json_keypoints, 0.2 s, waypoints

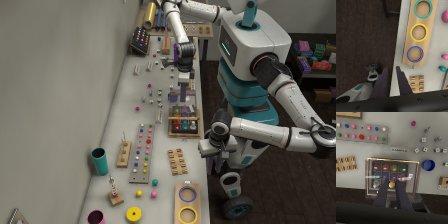R 337 26 166, 0 -1 -100, -27 -96 1, 21. L 299 419 123, 0 0 -100, 100 5 0, 25. Base. Camera 578 1018 1029, -12 -72 -69, -99 17 0
{"right": {"points": [336.7, 26.9, 285.7, 342.6, 45.4, 165.5, 331.4, 6.2, 165.8]}, "left": {"points": [299.7, 419.0, 243.1, 321.8, 420.3, 123.1, 276.8, 418.0, 123.2]}, "base": [0.0, 0.0, 0.000]}

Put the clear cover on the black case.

{"right": {"points": [327.9, 37.9, 274.7, 330.6, 47.1, 154.6, 325.1, 27.8, 154.7]}, "left": {"points": [299.8, 419.0, 243.2, 321.9, 420.2, 123.1, 277.0, 417.9, 123.3]}}
